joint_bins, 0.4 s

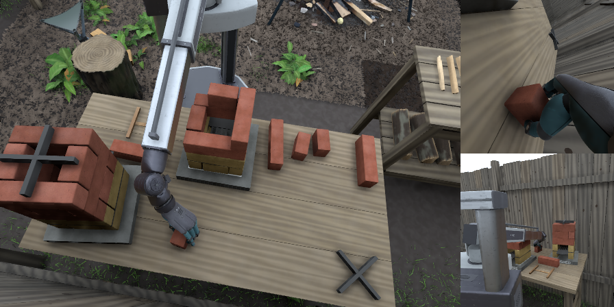R joints 20 76 306 42 -54 -109, 883 -190 40, 37 -20 -91, 47 88 0, 45, tips 16 17 122, 21 77 123, 4 76 123, -13 76 119, -28 97 101. Torso joints 619. Base. Camera 1070 -106 990, -42 12 -90, 19 98 4

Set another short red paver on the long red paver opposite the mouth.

128 131 126 127 126 130 82 128 128 128 127 127 127 128 128 128 128 128 128 128 130 127 128 128 128 128
